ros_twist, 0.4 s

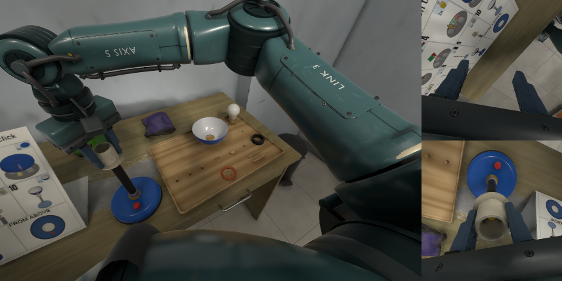R 407 99 221, 1 1 -100, -66 75 0, 38. L 380 360 301, 1 0 -100, -86 -52 -1, 64. Base. Head -22 45. Camera 104 -30 501, 66 -26 -71, -37 -93 0

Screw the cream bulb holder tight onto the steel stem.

right_twist: {linear: {x: -0.002, y: 0.001, z: 0.000}, angular: {x: 0.00, y: -0.01, z: -0.59}}
right_gripper: {position: 0.000}
left_twist: {linear: {x: 0.000, y: 0.000, z: 0.000}, angular: {x: 0.00, y: 0.00, z: 0.00}}
left_gripper: {position: 0.064}
cmd_vel: {linear: {x: 0.000, y: 0.000}, angular: {z: 0.000}}
head: {pan: 0.00, tilt: 0.00}
